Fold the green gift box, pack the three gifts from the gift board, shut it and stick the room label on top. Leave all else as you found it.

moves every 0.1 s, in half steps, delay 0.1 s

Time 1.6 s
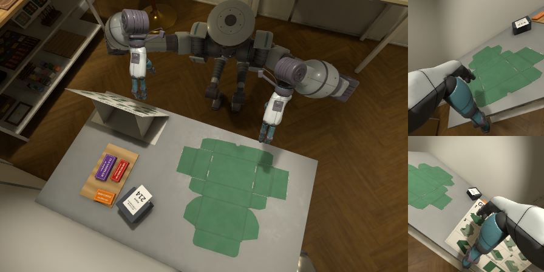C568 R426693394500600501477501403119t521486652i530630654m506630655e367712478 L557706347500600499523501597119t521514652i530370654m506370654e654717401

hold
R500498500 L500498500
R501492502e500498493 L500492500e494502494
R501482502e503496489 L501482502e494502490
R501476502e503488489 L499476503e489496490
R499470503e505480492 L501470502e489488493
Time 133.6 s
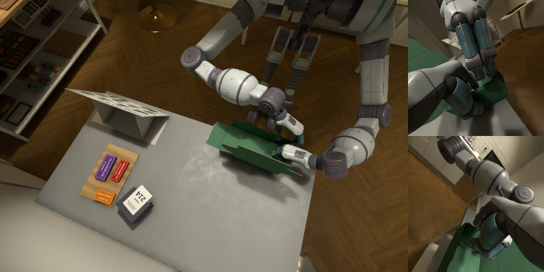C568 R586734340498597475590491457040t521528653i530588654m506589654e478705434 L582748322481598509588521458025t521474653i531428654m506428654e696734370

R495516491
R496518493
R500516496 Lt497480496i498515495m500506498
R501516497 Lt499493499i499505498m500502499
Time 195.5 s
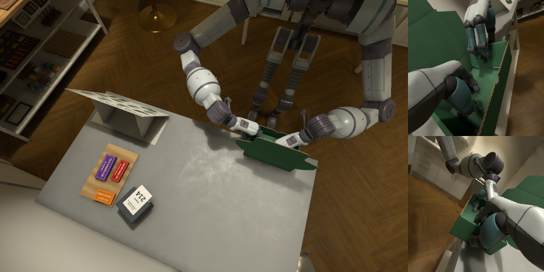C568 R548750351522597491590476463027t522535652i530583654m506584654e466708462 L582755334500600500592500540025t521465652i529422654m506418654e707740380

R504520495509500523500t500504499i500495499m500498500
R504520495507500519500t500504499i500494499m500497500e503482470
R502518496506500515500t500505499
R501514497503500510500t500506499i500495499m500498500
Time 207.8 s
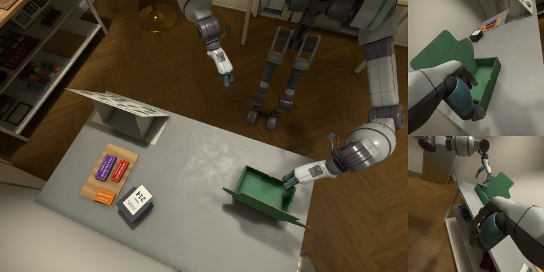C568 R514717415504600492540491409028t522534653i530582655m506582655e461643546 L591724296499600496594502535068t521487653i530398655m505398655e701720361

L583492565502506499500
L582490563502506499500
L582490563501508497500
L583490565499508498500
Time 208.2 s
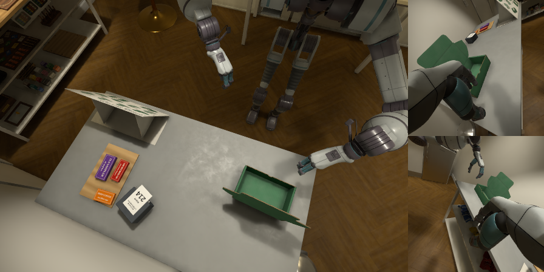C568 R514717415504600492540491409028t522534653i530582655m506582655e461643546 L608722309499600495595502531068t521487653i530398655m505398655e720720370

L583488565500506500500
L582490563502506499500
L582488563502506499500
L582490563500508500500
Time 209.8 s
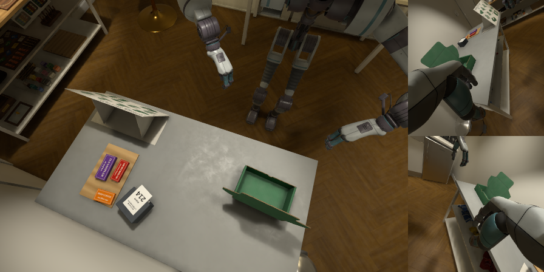C568 R514717415504600492540491409028t522534653i530582655m506582655e461643546 L637718331499600494597502524069t521487653i530398655m505398655e752709390

B501499499
B506495494
B513490487
B520485480
B526480474
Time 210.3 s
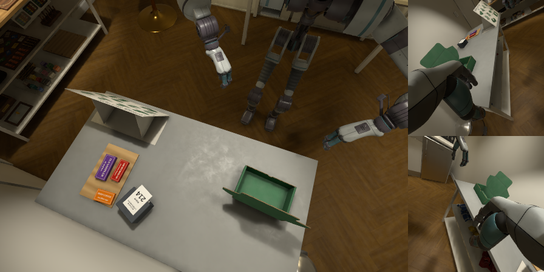C568 R510717416503600492538491408028t522534653i530582655m506582655e458643548 L630717329499600493598503521069t521487653i530398655m505398655e744709383

B532475468
B537470463
B540467459
B543464455
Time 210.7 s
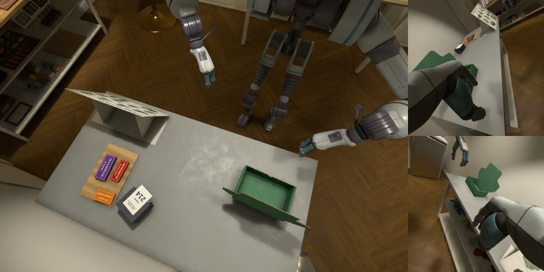C568 R487717418503600492529492405028t522534653i530582655m506582655e448643556 L598718320498600494599503512069t521487653i530398655m505398655e715709361

B546462452
B548460450
B549460450
B548460450
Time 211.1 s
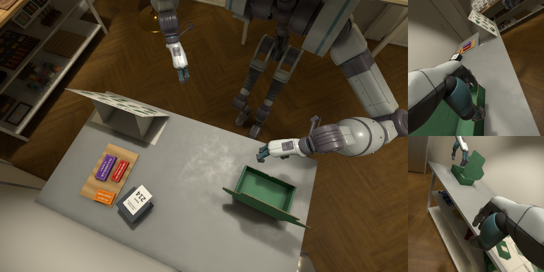C568 R455717427502600492515491401028t522534653i530582655m506582655e437643569 L551718313498600494600502498069t521487653i530398655m505398655e672709337

B547461452
B545463454
B542466457
B538469460
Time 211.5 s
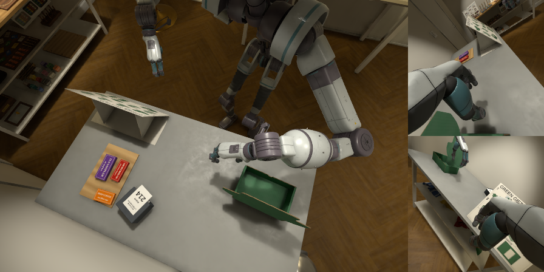C568 R425717439501600491501491400028t522534653i530582655m506582655e427643582 L504718314497600494599502484069t521487653i530398655m505398655e629709321

B533473465
B528477471
B522482478
B516488484
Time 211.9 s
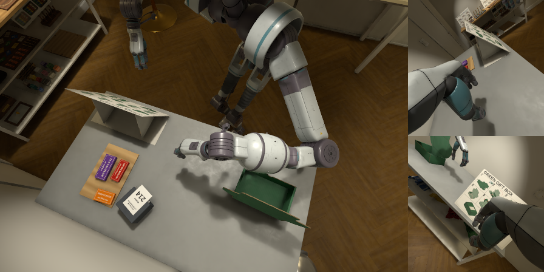C568 R405717451500600491491491401028t522534653i530582655m506582655e422643592 L472718318497600495597502474069t521487653i530398655m505398655e599709313

B510493490
hold
hold
hold
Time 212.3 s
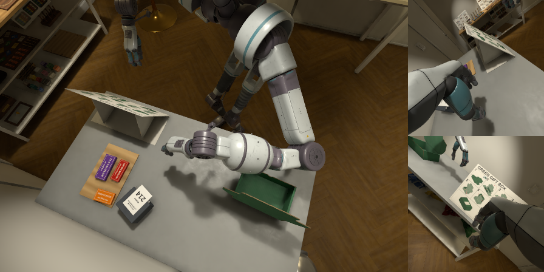C568 R400717453500600491489491401028t522534653i530582655m506582655e421643594 L464718319496600495596502472069t521487653i530398655m505398655e594709312

hold
hold
hold
hold
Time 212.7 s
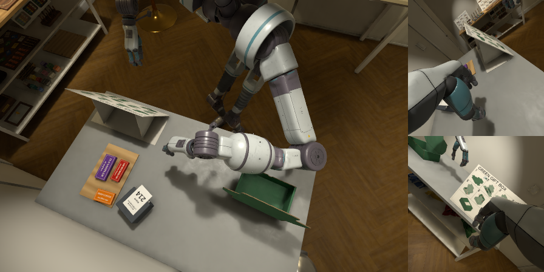C568 R401717453500600491489491401028t522534653i530582655m506582655e421643594 L464718319496600495596502472069t521487653i530398655m505398655e594709312

hold
hold
Le509478492
Le521452485
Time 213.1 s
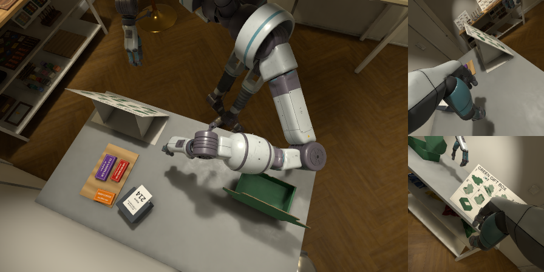C568 R401717453500600491489491401028t522534653i530582655m506582655e421643594 L464718319496600495596502472069t521487653i530398655m505398655e595707312

Le525438483
Le523438484
Le521440485
Le518444487
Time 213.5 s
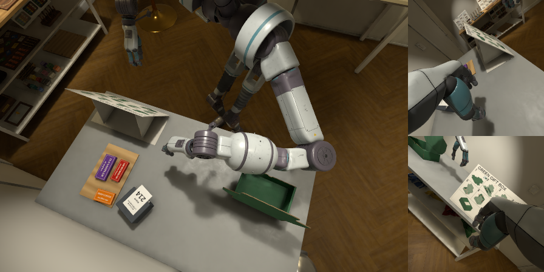C568 R401717453500600491489492401028t522534653i530582655m506582655e421643594 L464718319496600494596502472069t521487653i530398655m505398655e599695308

Le517446490
Le514450492
L500500500e512454493
Le512458493
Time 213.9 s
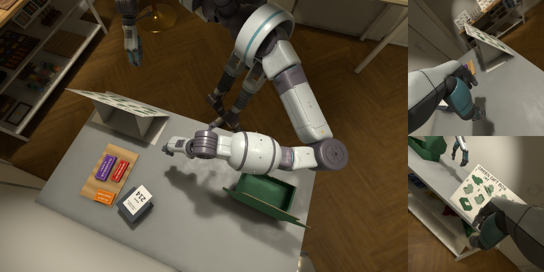C568 R401717453500600491489491401028t522534653i530582655m506582655e421643594 L464718319496600494596502472069t521487653i530398655m505398655e602684306

Le508462493
Le509464495
Le507464496
Le505468497
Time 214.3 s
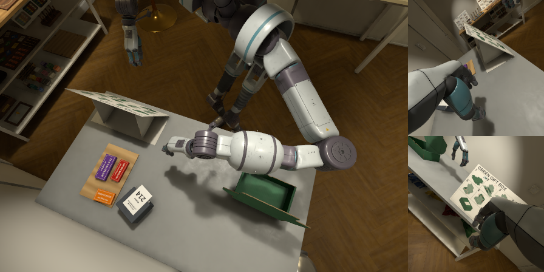C568 R401717453500600491489491401028t522534653i530582655m506582655e421643594 L464718319496600494596502472069t521487653i530398655m505398655e603676305

Le505472497
Le501474497
Le503474498
Le503476498
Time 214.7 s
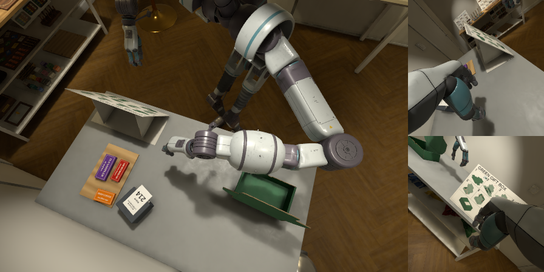C568 R401717453500600491489491401028t522534653i530582655m506582655e421643594 L464718319496600494596502472069t521487653i530398655m505398655e603671304

Le503478498
Le503478498
hold
Le502480499
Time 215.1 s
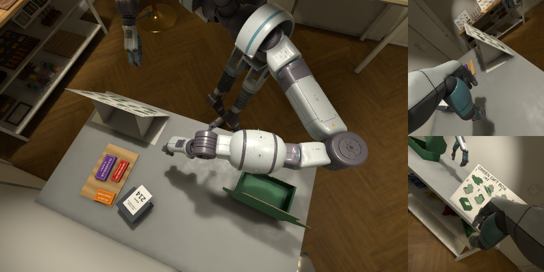C568 R401717453500600491489491401028t522534653i530582655m506582655e421643594 L464718319496600494596502472069t521487653i530398655m505398655e604667304

Le499476498
hold
Le502482499
L500500500
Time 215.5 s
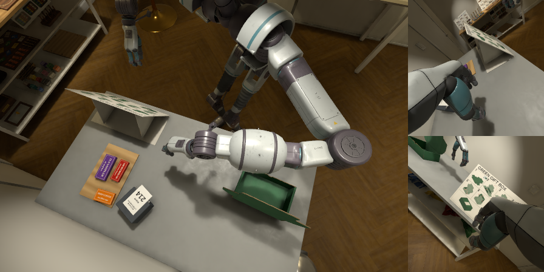C568 R401717453500600491489491401028t522534653i530582655m506582655e421643594 L464718319496600494596502472069t521487653i530398655m505398655e604662303

Le502480499
hold
hold
hold
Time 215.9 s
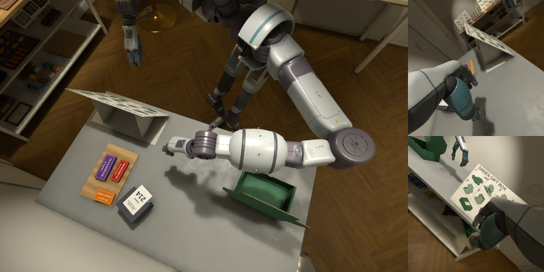C568 R401717453500600491489491401028t522534653i530582655m506582655e421643594 L464718319496600494596502472069t521487653i530398655m505398655e604660303

hold
L455508492t500499500m500501500
L412514481500502500500
L386518477502504499500e386512461
L385518475500504500500
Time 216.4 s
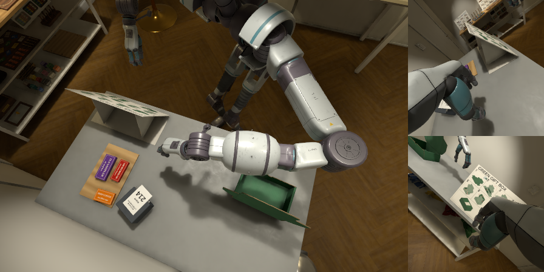C568 R401717454500600491489491401028t522534653i530582655m506582655e421643594 L453719317496600495596502471068t521486653i530398655m506399655e589662298

L388516476498504501500
L392516478499504503500
L391516481e392512487
L389518482498502501500e388510492
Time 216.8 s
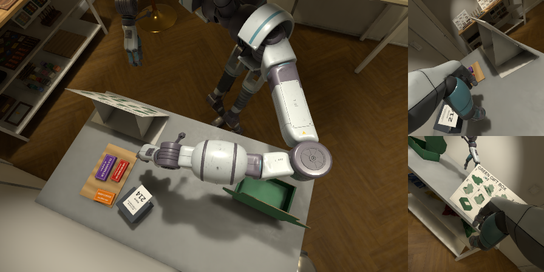C568 R401717453500600492489492401028t522534653i530582655m506582655e421643594 L429723312496600496595502468067t521486653i530398655m506399655e565665294

L385518491497502502500e391510497
L388524504493502504500e394514502
L390522514491500505500e397512508
L392524522490500506500e400512513
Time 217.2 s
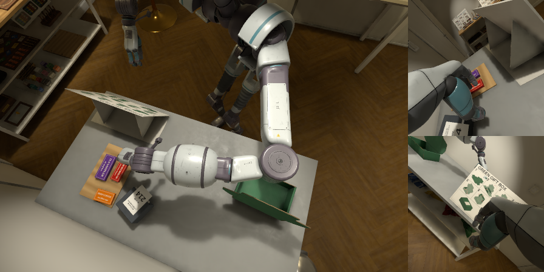C568 R401717453500600492489492401028t522534653i530582655m506582655e421643593 L406727311496600494594502466067t521486653i530398655m506399655e542668294

L394524529488498507500
L395526530487498505500
L394528533489498504500
L393528531490498506500e400510532
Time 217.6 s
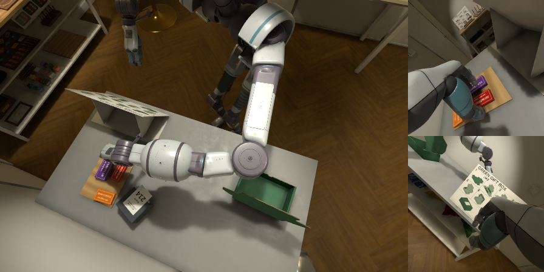C568 R401717453500600492489492401028t522534653i530582655m506582655e421643593 L384732317493599487594502467067t521486653i530398655m506399655e521671299

L393528531488500507500e400508536
L401522529488500507500e409510538
L438514521
L476504507
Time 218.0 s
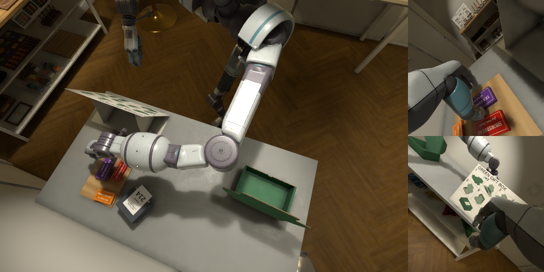C568 R401717453500600492489492401028t522534653i530582655m506582655e421643594 L362738323490598480594503467067t521486653i530398655m506399655e503672306

L499500498
hold
L502504499500500500500
L494522494511498496500
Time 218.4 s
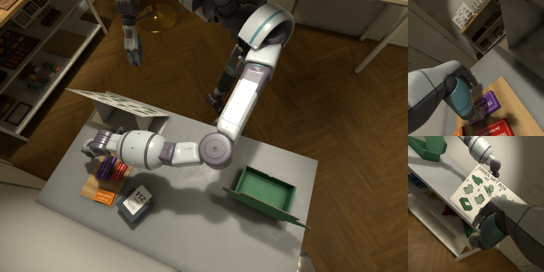C568 R401717453500600491489491401028t522534653i530582655m506582655e421643594 L361738323489597480594504467067t521486653i530398655m506399655e503673306

L490542487523498491500
L491556485523498491500
L495556487518498494500
L497552495e488528512
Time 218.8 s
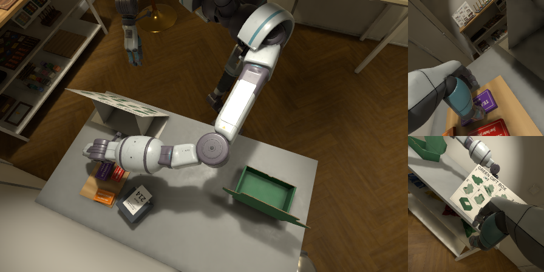C568 R401717453500600491489491401028t522534653i530582655m506582655e421643594 L360747321495600493595502469067t521486653i530398655m506399655e499681310

L499544498e493518509
L500530500500500500500
hold
Lt501497500i500503500m500504500
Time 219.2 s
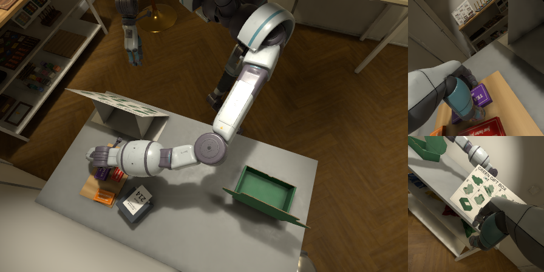C568 R401717454500600491489491401028t522534653i530582655m506582655e421643594 L360753321496600495595502469068t520487653i530398655m506399655e497682311

Lt501495500i500504500m500505500
Li500505500m500505500
Lt501495500i500505500m500506500
Li500505500m500506500
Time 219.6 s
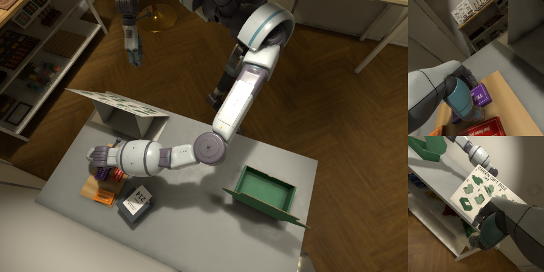C568 R401717454500600491489491401028t522534653i530582655m506582655e421643593 L360753321497600495595501469063t521486653i530401655m506404655e497682311

Lt501495500i500506500m500506500
Lt501494500i500506500m500506500
Li500506499m500501499
Lt501499500i500507499
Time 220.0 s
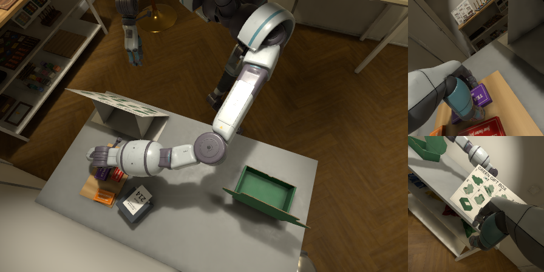C568 R401717454500600491489491401028t522534653i530582655m506582655e421643594 L360753321497600495595502469057t521486653i529406655m506410655e497682311

Li500506500
Lt501495500i500501500m500502500
Lt501486499i500504499m500504499
Lt502478498i500508498m500506499
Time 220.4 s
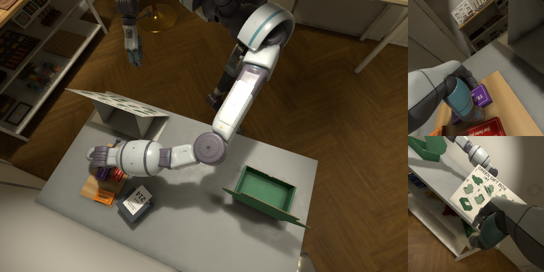C568 R401717454500600491489491401028t522534653i530582655m506582655e421643594 L360753321497600495595502469055t521486653i529410655m506410654e497682311

Lt502477498i500510498
Li500511498m501507499
Lt502478497
Lt502477497i500511498
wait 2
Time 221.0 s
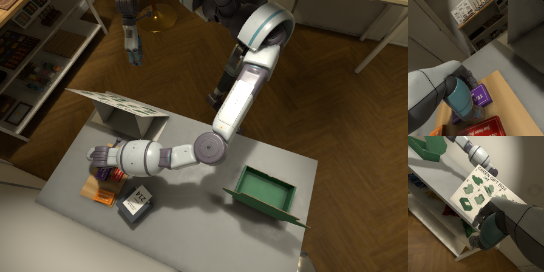C568 R401717454500600491489491401028t522534653i530582655m506582655e421643594 L360753321497600495595501469052t521484653i530412654m506412654e497682311

L498468501
L500422500
L507388496e519444477
L525392495e529444474
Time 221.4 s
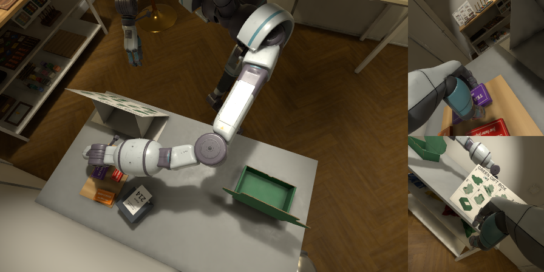C568 R401717453500600491489491401028t522534653i530582655m506582655e421643594 L360740321496600495595502469052t521483653i530411654m506411655e500676308

L554414489e555456467
L580440482500502500500e580470462
L600466476e595482460
L606486474502502499500e604494464
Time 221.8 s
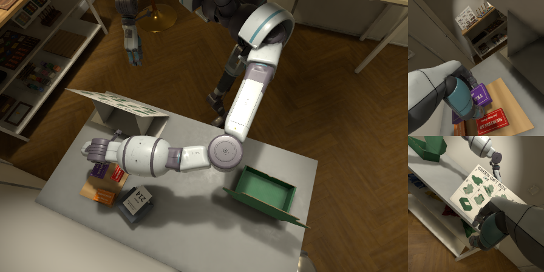C568 R401717454500600491489491401028t522534653i530582655m506582655e421643594 L375726318495600494595503469052t521483653i530411654m506411655e515669301

L607492473502502499500e603496469
L608490475502504499500m500508498e606494474
L611492478e604494480
L611494483e607494485
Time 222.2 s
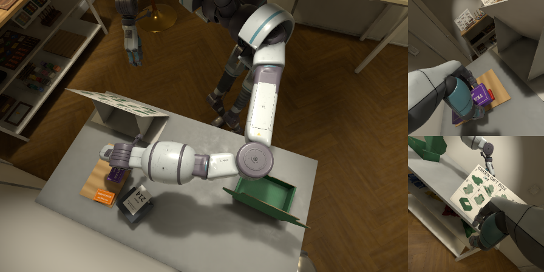C568 R401717453500600491489491401028t522534653i530582655m506582655e421643594 L398724312495600494594503467052t521483653i530411654m506411655e538668295

L610494490e606494490
L612498496e605494496
L612498508e603494501
L611500518e604490506
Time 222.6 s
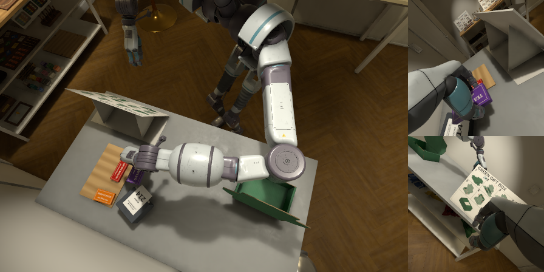C568 R401717453500600491489491401028t522534653i530582655m506582655e421643594 L421723311495600495594503467052t521483653i530411654m506411655e561666293

L609500523e604490510
L609500526501498497500e603492516
L608500529e606490521
L608500529e604486526
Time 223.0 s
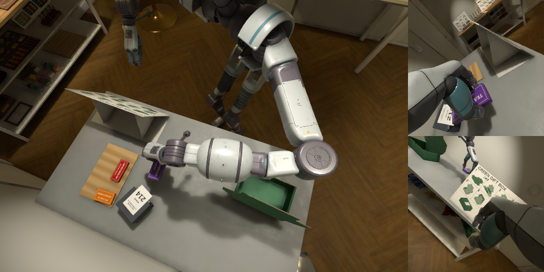C568 R401717453500600491489491401028t522534653i530582655m506582655e421643594 L444722317495600494595503468052t521483653i530411654m506411655e583664297

L609502526502498499500e606486533
L608502524e607486539
L610502521
L611502511
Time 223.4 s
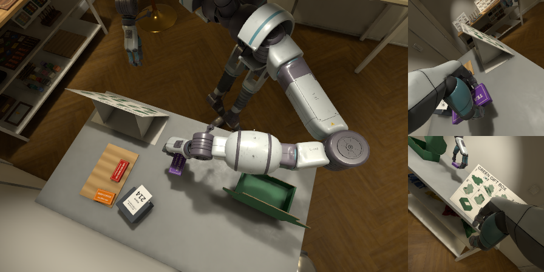C568 R401717453500600491489491401028t522534653i530582655m506582655e421643594 L467723322494600494595503469052t521483653i530411654m506411655e607661305

L611504499
L609504488501502497500
L609504477501504497500
L608506470502504499500
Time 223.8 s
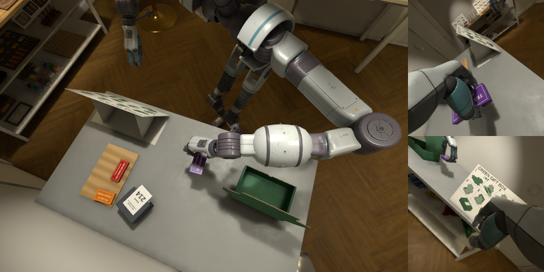C568 R401717453500600491489491401028t522534653i530582655m506582655e421643594 L490723320495600494595503468052t521483653i530411654m506411655e628656318

L607508469502504499500e583482574
L606506467501504497500e576488573
L607506464501504497500
L606506463502504499500
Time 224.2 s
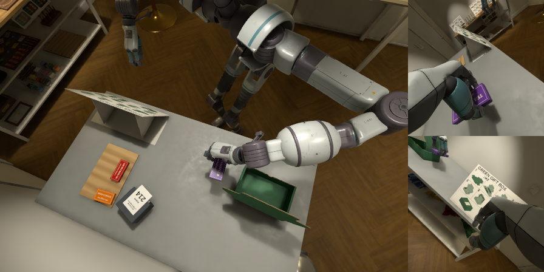C568 R401717453500600491489491401028t522534653i530582655m506582655e421643594 L512724313495600495594503465052t521483653i530411654m506411655e645652334

L605510461501504497500
L602510456501504497500e545494559
L599512448501506497500e532502546
L595516441501508497500e526504536
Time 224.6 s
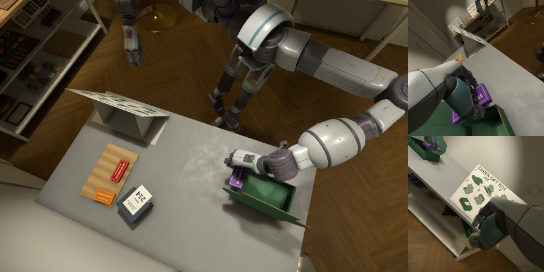C568 R401717454500600491489491401028t522534653i530582655m506582655e421643594 L534726304495600495592503462052t521483653i530411654m506411655e655651347

L592518436501510497500
L583518436499508498500
L552512458499504498500
L520504483
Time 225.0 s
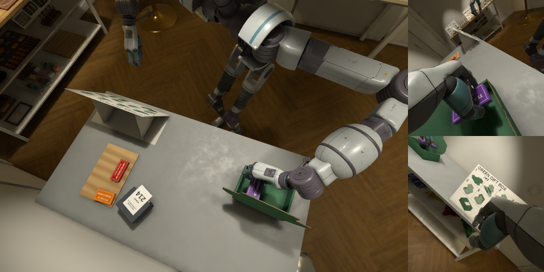C568 R401717453500600491489491401028t522534653i530582655m506582655e421643594 L550730292494600496590504457052t521483653i530411654m506411655e657651351

hold
hold
hold
hold
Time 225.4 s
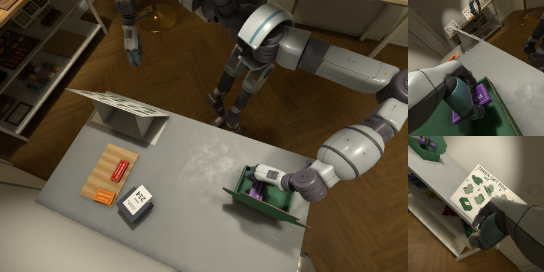C568 R401717454500600491489491401028t522534653i530582655m506582655e421643594 L550730292495600496590503457052t521483653i530411654m506411655e657651350

hold
L497500499
hold
hold
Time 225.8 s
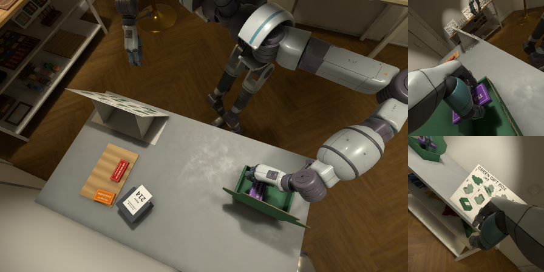C568 R401717453500600491489491401028t522534653i530582655m506582655e421643594 L550730292495600496590502457052t521483653i530411654m506411655e657651350

Lm500509497
hold
L501524495
L501566486
